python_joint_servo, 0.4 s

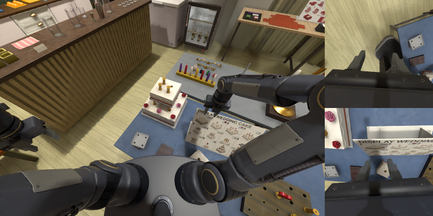R joints -7 13 -14 116 -22 50 26, 376 -276 267, 0 0 -100, -33 -94 0, 41. L joints 65 -20 12 114 -8 69 -16, 197 441 379, 0 0 -100, 57 -82 0, 66. Torso joints 577. Base. Head -1 56. Camera 42 -2 827, 56 -1 -83, -3 -100 0
right.servo_j([-0.116, 0.227, -0.245, 2.032, -0.379, 0.879, 0.456])
right.gripper.move(0.041)
left.servo_j([1.130, -0.346, 0.209, 1.986, -0.147, 1.212, -0.281])
left.gripper.move(0.066)
torso.move(0.577)
base.move(0.000, 0.000, 0.000)
head.move(-0.026, 0.977)

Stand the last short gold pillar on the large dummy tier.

right.servo_j([0.074, 0.080, -0.412, 2.192, -0.412, 0.752, 0.413])
left.servo_j([1.130, -0.347, 0.209, 1.987, -0.147, 1.211, -0.281])
